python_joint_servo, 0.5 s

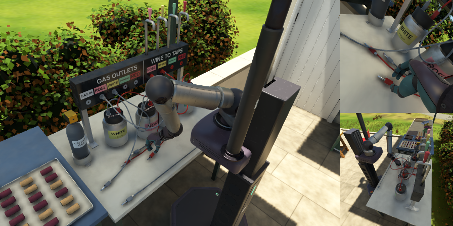R joints -64 71 -23 128 6 -45 46, 356 192 44, -1 5 -100, 98 20 0, 19, tips 15 29 124, 24 64 126, 6 64 125, -10 41 66, -21 39 60. Torso joints 770. Base. Camera -287 766 993, 53 -57 -62, -70 -71 5
arm.servo_j([-1.125, 1.235, -0.407, 2.235, 0.099, -0.782, 0.806])
arm.gripper.move(0.019)
arm.move_thumb(0.015, 0.029, 0.124)
arm.move_index(0.024, 0.064, 0.126)
arm.move_middle(0.006, 0.064, 0.125)
arm.move_ring(-0.010, 0.041, 0.066)
arm.move_little(-0.021, 0.039, 0.060)
torso.move(0.770)
base.move(0.000, 0.000, 0.000)

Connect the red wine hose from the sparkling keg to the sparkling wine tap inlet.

arm.servo_j([-1.118, 1.327, -0.378, 2.173, 0.143, -0.806, 0.805])
arm.gripper.move(0.020)
arm.move_ring(-0.010, 0.041, 0.065)
